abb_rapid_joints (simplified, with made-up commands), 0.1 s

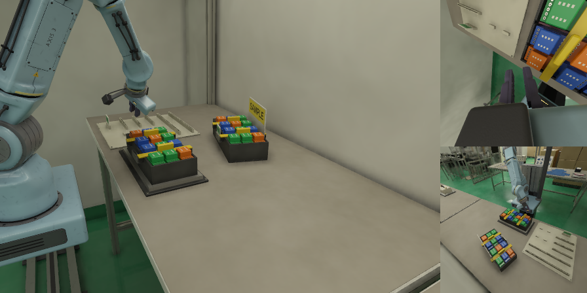R joints 21 24 51 131 32 26 -42, 395 239 164, 0 58 -82, 44 -73 -52, 15. Torso joints 530. Base. Camera 167 -788 441, 45 81 -38, 88 -48 1
MoveAbsJ [21.2,23.5,51.2,130.9,31.7,25.8,-41.8], v10, fine, tool0;
g_MoveTo 14.8;
Set_torso [529.7];
Set_base [0.0,0.0,0.0];

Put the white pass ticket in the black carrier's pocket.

MoveAbsJ [10.0,21.8,43.3,128.7,31.3,26.0,-28.6], v500, fine, tool0;
Set_base [0.0,-0.1,0.0];
